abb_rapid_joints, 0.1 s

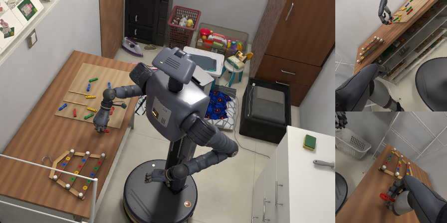R joints -40 14 28 137 51 -73 -39, 264 -301 73, 0 0 -100, 87 49 0, 11, tips 13 32 124, 21 56 124, 4 58 125, -11 50 118, -21 39 60. L joints -45 10 -2 140 35 -71 -55, 199 137 35, 0 0 -100, -50 86 0, 96, tips 15 12 123, 21 -106 124, 4 -106 125, -13 -107 122, -28 -104 102. Torso joints 732. Base. Camera 870 747 1622, -49 -46 -74, -77 63 11
T_ROB_R: MoveAbsJ [-39.9,13.7,28.2,137.2,50.9,-73.5,-38.5], vmax, fine, tool0;
T_ROB_R: g_MoveTo 10.7;
T_ROB_R: Set_thumb [12.9,31.5,124.1];
T_ROB_R: Set_index [21.0,56.5,124.5];
T_ROB_R: Set_middle [3.5,57.9,124.8];
T_ROB_R: Set_ring [-11.3,50.3,118.5];
T_ROB_R: Set_little [-21.2,39.1,59.6];
T_ROB_L: MoveAbsJ [-45.4,10.1,-2.1,139.7,35.2,-70.9,-54.9], vmax, fine, tool0;
T_ROB_L: g_MoveTo 96.0;
T_ROB_L: Set_thumb [15.1,12.0,123.1];
T_ROB_L: Set_index [21.1,-105.7,124.2];
T_ROB_L: Set_middle [4.0,-106.2,125.3];
T_ROB_L: Set_ring [-12.5,-106.9,121.5];
T_ROB_L: Set_little [-28.1,-104.4,102.2];
Set_torso [732.2];
Set_base [0.0,0.0,0.0];

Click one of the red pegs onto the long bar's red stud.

T_ROB_R: MoveAbsJ [-33.6,12.5,18.2,138.2,41.1,-75.3,-32.5], vmax, fine, tool0;
T_ROB_R: g_MoveTo 0.0;
T_ROB_R: Set_thumb [13.3,37.8,122.7];
T_ROB_R: Set_index [21.1,53.1,123.0];
T_ROB_R: Set_middle [3.8,54.5,123.4];
T_ROB_R: Set_ring [-11.3,50.4,118.6];
T_ROB_R: Set_little [-21.1,39.0,60.0];
T_ROB_L: MoveAbsJ [-45.4,10.1,-2.0,139.9,35.2,-71.1,-54.8], vmax, fine, tool0;
Set_torso [731.2];
